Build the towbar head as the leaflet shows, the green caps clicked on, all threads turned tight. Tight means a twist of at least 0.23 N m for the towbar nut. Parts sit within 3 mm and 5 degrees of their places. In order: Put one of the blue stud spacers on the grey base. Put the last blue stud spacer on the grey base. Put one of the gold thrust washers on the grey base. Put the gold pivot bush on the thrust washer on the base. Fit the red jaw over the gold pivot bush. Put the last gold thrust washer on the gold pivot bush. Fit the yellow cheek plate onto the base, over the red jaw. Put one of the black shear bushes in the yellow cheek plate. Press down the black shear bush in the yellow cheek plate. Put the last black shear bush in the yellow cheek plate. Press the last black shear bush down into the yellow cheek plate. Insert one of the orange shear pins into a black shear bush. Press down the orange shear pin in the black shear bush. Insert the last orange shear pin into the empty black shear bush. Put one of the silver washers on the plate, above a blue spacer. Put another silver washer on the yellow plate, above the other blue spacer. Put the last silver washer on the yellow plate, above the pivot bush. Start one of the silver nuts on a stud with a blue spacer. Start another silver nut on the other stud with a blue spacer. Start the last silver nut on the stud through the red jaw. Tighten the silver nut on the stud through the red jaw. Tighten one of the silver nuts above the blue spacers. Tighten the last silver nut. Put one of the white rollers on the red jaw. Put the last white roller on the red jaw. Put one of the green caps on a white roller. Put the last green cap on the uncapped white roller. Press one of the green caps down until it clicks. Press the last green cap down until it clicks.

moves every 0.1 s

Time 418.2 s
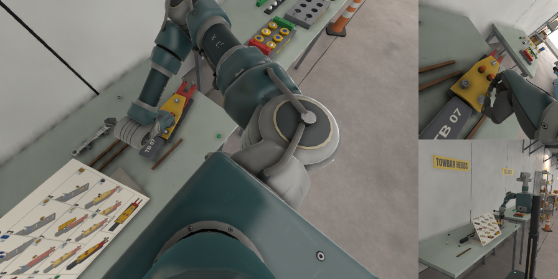C570 R458643318500600500524500597005t518532606i519560608m507545563r490543556l478541551e497555347 E451569

R499504498
hold
hold
hold
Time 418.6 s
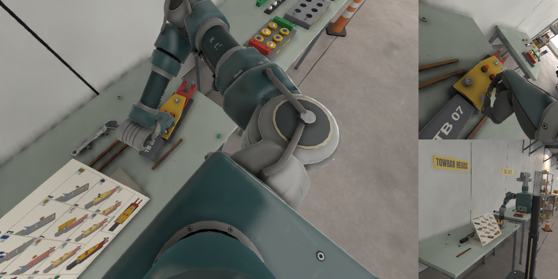C570 R458644318500600500522500598005t518532606i519560608m507545563r490543556l478541551e496555347 E451569

R503501497503500498500e494499498
R505503496504500497500e489500495
R504504496503500497500e492503496
R502503498
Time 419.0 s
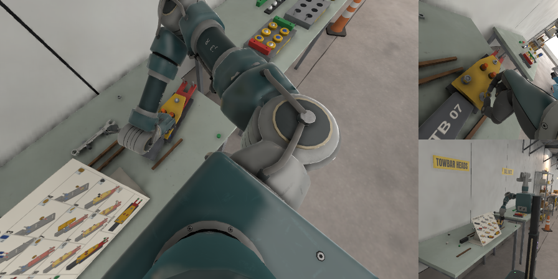C570 R460645317504600503522496598005t518532606i519560608m507545563r490543556l478541551e493555346 E451569

R501502499
R500502499
R500503498
R500503498t500503499
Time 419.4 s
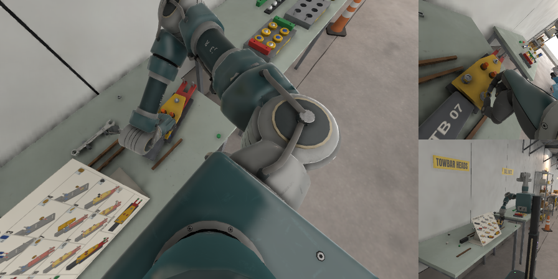C570 R460647317504600503522496598005t518532606i519560608m507545563r490543556l478541551e493556345 E451569

R500503499
R500502499
R500502498
R500502498
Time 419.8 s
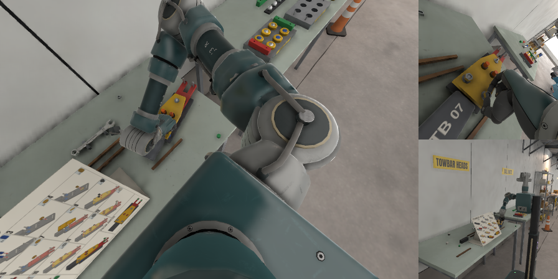C570 R460648317504600503522496598005t518532607i519560607m507545563r490543556l478541551e493557345 E451569

R500502499
Rt500505497i500494498
hold
hold
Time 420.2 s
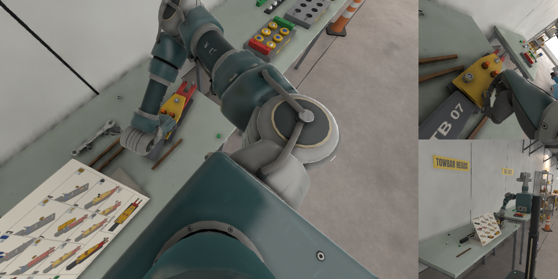C570 R460648317504600503522496598005t518532606i518560608m507545563r490543556l478541551e493558345 E451569

hold
R500500498501516500500
R500500497501531500500
R499500497500537500500
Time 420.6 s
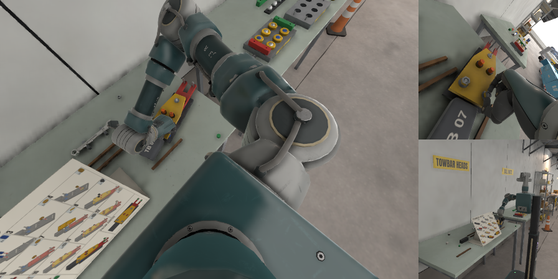C570 R460648317505600503548495588005t518533606i518560608m507545563r490543556l478541551e492560344 E451569

R499500497500538500500
R499500497500538500500e498505498
R499500497500538500500e496498498
R499500497500538500500
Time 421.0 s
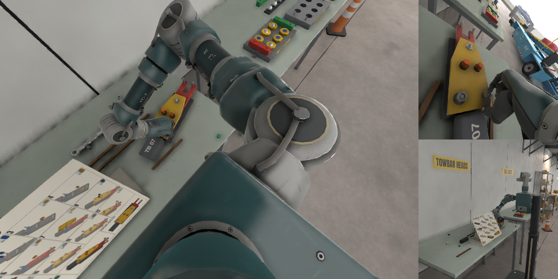C570 R459649316505600500587495549005t518533606i518560608m507545563r490543556l478541551e491563343 E451569

R499500497500538500500
R499500498500537500500
R499500498501534500500t500504498i502493496
R499500498501522500500
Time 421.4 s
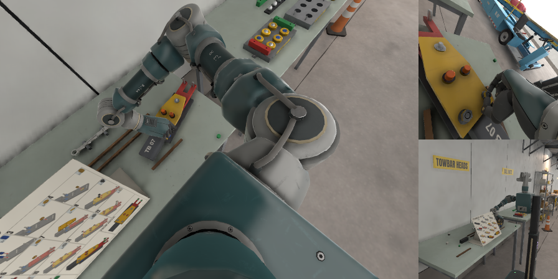C570 R459649315505600498600495500005t518533606i518560608m507545563r490543556l478541551e495567345 E451569

R500500498500509500500
hold
hold
Rt500502499i500496498
Rt500500501i500499500
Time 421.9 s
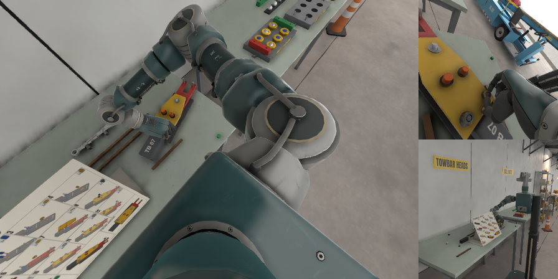C570 R459649315505600497600495496005t518533606i519560608m507545563r490543556l478541551e496567345 E451569

Rt500499500i500501500
Rt500498500i500502500
Rt500497499i500502500
Rt500497500i500503500
R500499499t499493501i499507500m500499504r500498504l500500502
